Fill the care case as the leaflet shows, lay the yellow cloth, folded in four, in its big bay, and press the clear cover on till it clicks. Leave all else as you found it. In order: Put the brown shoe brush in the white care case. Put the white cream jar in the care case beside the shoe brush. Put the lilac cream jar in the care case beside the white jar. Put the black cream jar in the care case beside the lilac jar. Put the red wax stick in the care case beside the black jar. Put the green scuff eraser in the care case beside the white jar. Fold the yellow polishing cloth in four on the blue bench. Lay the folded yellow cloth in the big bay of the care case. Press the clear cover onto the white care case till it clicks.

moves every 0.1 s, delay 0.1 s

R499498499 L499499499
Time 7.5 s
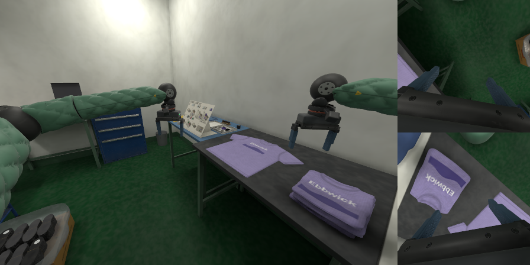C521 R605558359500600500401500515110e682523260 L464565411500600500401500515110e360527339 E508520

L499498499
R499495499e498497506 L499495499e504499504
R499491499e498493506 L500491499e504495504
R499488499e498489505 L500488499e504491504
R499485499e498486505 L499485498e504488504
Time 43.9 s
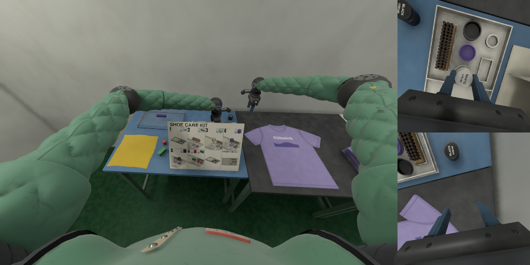C549 R600664453500600500506500600063e635556340 L538678417521598499494500400036e423576360 E500548

L498510500
L498513500
L498511500
L498507498
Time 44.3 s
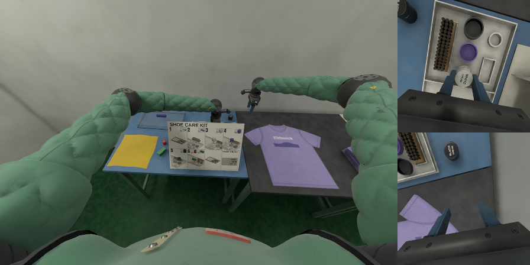C549 R600664453499600500506500600063e635556340 L538682418521598499494500400036e423579360 E500548

L499501498
hold
hold
L499501498500500500510
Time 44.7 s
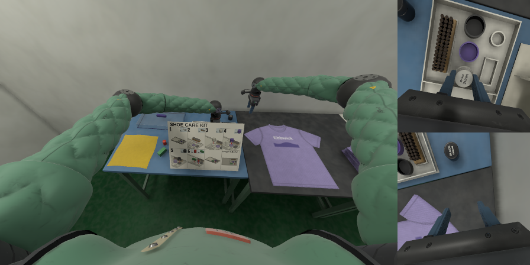C549 R600664453500600500506500600063e635556341 L538683418521598499494500400036e424580360 E500548

hold
hold
hold
hold
hold
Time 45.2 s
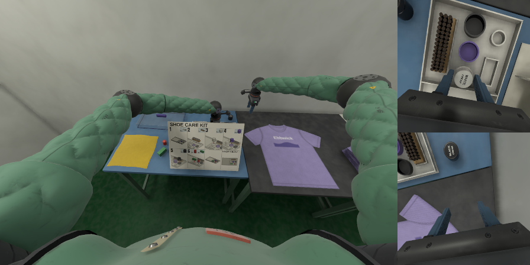C549 R600664453499600500506500600063e635556340 L538684418521598499494500400046e424580359 E500548

R499497498
hold
L498497499
hold
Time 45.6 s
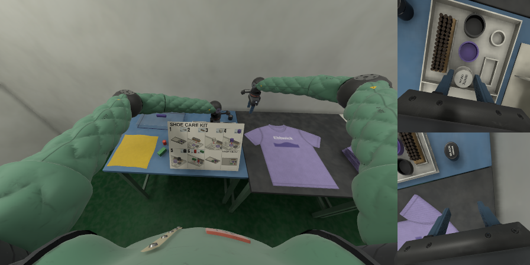C549 R600664453500600500506500600063e635556340 L538684418521598499494500400046e424580360 E500548

L499498499
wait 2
L499486499
L498473499
L494464498
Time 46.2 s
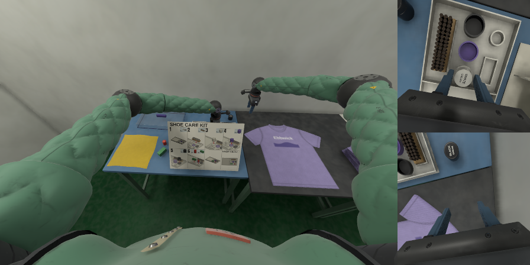C549 R600664453499600500506500600063e635556340 L537682417521598499494500400046e423579360 E500548

L487463496500500501503
L472472495500502502500
L456485493500504503505
L446494491500504504500e468494494
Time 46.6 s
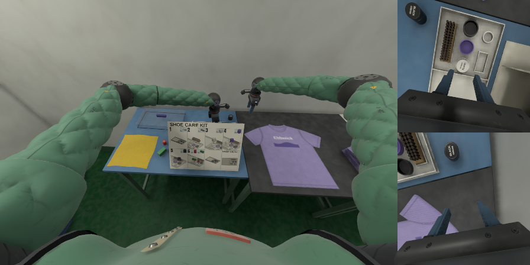C549 R600664453499600500506500600063e635556340 L531668417519598499493500400049e414570360 E500548

L442497490500505504500e467493493
L441499490500505504500
L441499490500505504504
L442498490500505505500
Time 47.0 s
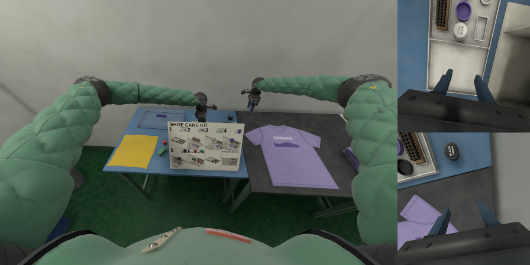C549 R601664453500600500506500600063e635556340 L507667413514599499486500401051e396564356 E500548

L441498490500505505503
L441499490501506504500e468494486
L440500491501506504500
L441499491501505505500
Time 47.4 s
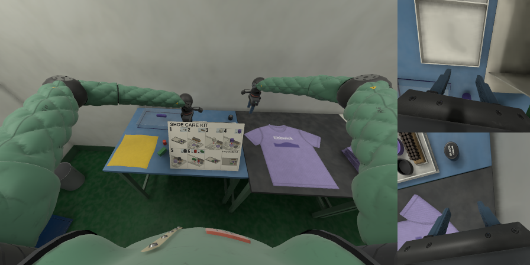C549 R601664453499600500506500600063e636556340 L482667409507600499478501403058e378560349 E500548

L443499490500505505504
L450502491500504503500
L460506493501503503500
L475513496e497508497
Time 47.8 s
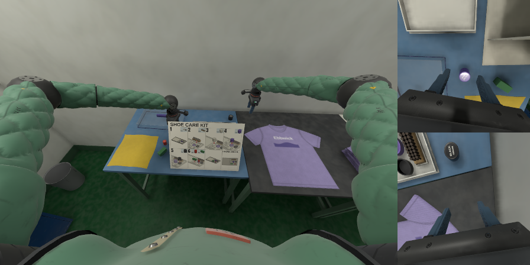C549 R601664453500600500506500600063e636556340 L459667406502600500471500404062e363557341 E500548

L490517497e507510504
L497512498
L499503499
L500498499500500500500
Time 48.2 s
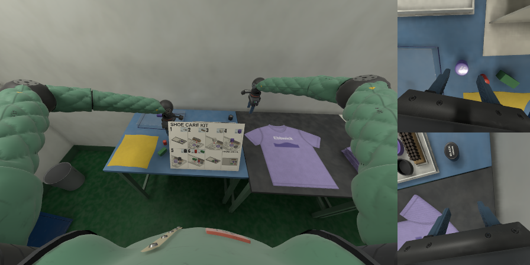C549 R601665453500600500506500600063e636557341 L452674405500600500469500405062e360559339 E500548

L500498499
L499500499
L500511501
L501522502
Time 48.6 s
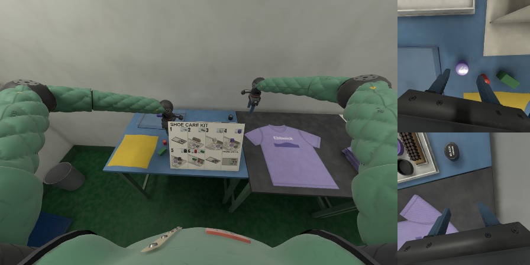C549 R601664453500600500506500600063e636557341 L452674405500600500469500405062e360559339 E500548

L501526502
L500522500
L500511499
L500503498
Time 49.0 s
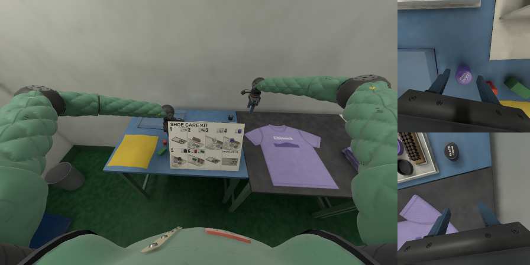C549 R601665453500600500506500600063e636557340 L452684406500600500469500405062e364565340 E500548

hold
L499498499500500500460
L499498499500500500460
L500499499500500499460
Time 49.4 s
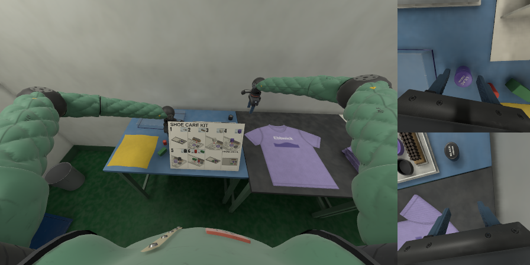C549 R601664453500600500506500600063e636556341 L452685406500600500469500405062e364566340 E500548

hold
L499499499500500500460
L499499499500500500490
L499499499500500500490
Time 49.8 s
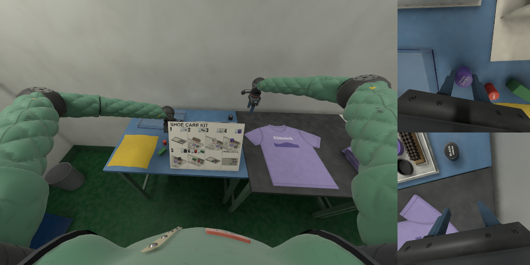C549 R601664453500600500506500600063e636557341 L452685406500600500469500405036e364566340 E500548

L499499499500500500490
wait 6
L500500499
hold
hold
hold
L500487499
L501476500
L503474503500499500500
